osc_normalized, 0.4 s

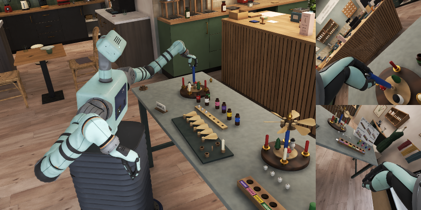R 320 -544 312, 0 0 -100, 100 -8 0, 0, tips 12 36 104, 18 44 105, 3 41 105. L 403 743 200, 3 -1 -100, -81 -59 -1, 9, tips 12 -29 104, 17 -53 105, 3 -49 105. Base. Camera 602 -1241 928, -21 87 -45, 98 19 -10

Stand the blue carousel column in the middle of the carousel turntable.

[0.000, 0.000, 0.000, 0.000, 0.000, 0.000, 1.00, 0.000, 0.000, 0.000, 0.000, 0.000, 0.000, 0.000, 0.000, 0.000, 0.000, 0.000, -0.177, 0.000, 0.000, 0.000, 1.00, 0.000, 0.000, 0.000, -0.002, 0.007, -0.002, 0.000, 0.000, 0.000, 0.000, 0.000, 0.000]
